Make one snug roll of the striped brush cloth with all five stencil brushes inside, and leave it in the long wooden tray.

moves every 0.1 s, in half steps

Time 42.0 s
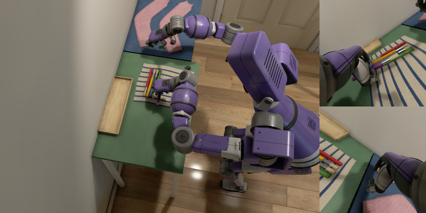C565 R490836494500600500403500522016t517525606i517568608m507544574r490541566e586805491 L495837430485599502597515483003t517466606i519442607m507455565r490458558e519792349

L498524582502508508500
L498536556502506508500
L499544531501506506500
L500542512
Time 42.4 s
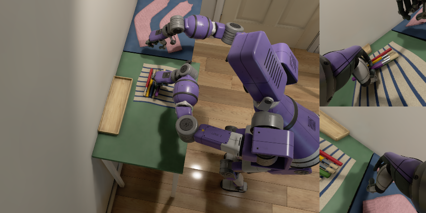C565 R490836494500600500403500522016t517525606i517568608m507544574r490541566e586805491 L494844443480598503596520478003t517466606i519442607m507455565r490458558e524796360

L499530502502500501500
L502516501
L500506500
hold
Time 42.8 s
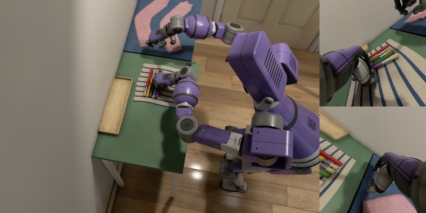C565 R490836494500600500403500522016t517525606i517568608m507544574r490541566e586805491 L494848443480598504595521479003t517466606i519442607m507455565r490458558e525798360

hold
L500498500t500497499i500503499
L500496500t500499500i500501500
L500494500t500501500i500499500
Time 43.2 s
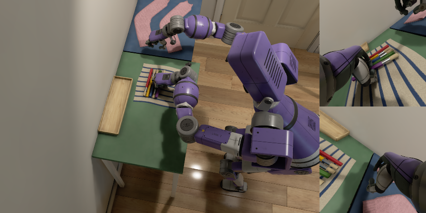C565 R490836494500600500403500522016t517525606i517568608m507544574r490541566e586805491 L494848443480598504595521479003t517466606i518442608m507455565r490458558e525798360

L500490500t500502500i500499500
L498478499i500498499
L493464496499500497500t500503500i500498500e490472496
L477456483498500492500t500505500i499493500m500501502r500501502
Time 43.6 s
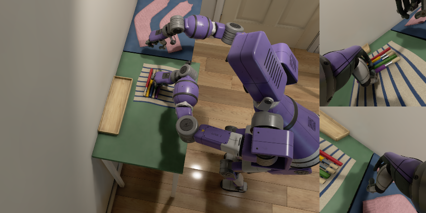C565 R490836494500600500403500522016t517525606i517568608m507544574r490541566e586805491 L494843443480598504596520479006t517469606i518440607m507455565r490458558e524795360

L458456466497500486500t500506500i499492500m500501505r500501505
L440472452497500482500m500500506r500501506
L430486446497500482500m499500506r500501505
L435494446496500483500m499500504r500500503
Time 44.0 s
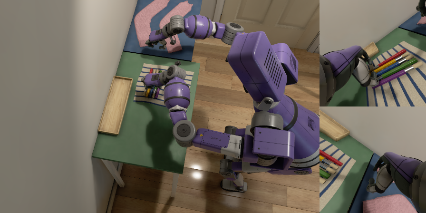C565 R490836494500600500403500522016t517525606i517568608m507544574r490541566e586805491 L484837435491600502597510478015t517474606i517432607m507456570r490459563e520791351

L444498454497500486500m500501503r500500502
L458498466498502492500m500500502
L468498475
L484500485
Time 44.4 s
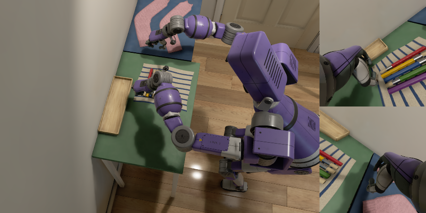C565 R490836494500600500403500522016t517525606i517568608m507544574r490541566e586805491 L473836425500600500597500477016t517475606i517432607m506456574r490460565e518790346

L496500495500498500500
Le499492502
L501500503500500500500
hold
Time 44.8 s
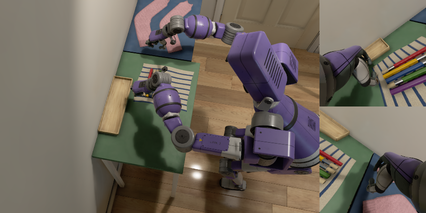C565 R490836494500600500403500522016t517525606i517568608m507544574r490541566e586805491 L472836425500600500598500478016t517475606i517432607m506456574r490460566e518789346

R500500500 B501499500
B505495500
B510489500
B513486500
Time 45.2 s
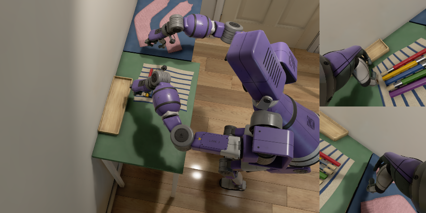C565 R489835496500600500403500522016t517525606i517568608m507544574r490541566e585805493 L471836427500600500597501478016t517475606i517432607m506456574r490460566e517789349

B511488500
hold
hold
hold
